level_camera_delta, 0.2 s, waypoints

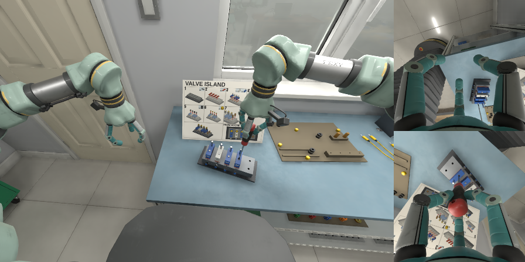R 176 374 362, 0 100 0, -100 0 6, 25, tips 0 -21 145, 17 9 145, -19 10 146. L -241 413 372, -1 100 0, -19 0 98, 62, tips 0 39 147, 34 -19 146, -34 -20 146. Base. Head 5 46. Camera 1393, 0 72 69, 100 0 0

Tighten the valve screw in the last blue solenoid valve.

R499501501500556501485t498520490i488492494m522480484 L500500500500500500501t500500500i500500500m499500500 B500500500
